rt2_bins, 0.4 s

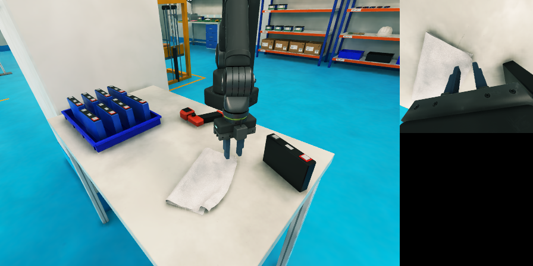R 408 331 38, 1 0 -100, -89 45 0, 30. Camera 813 618 430, -58 -61 -54, -71 70 -4

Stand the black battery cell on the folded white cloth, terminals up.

0 174 144 135 127 129 177 191
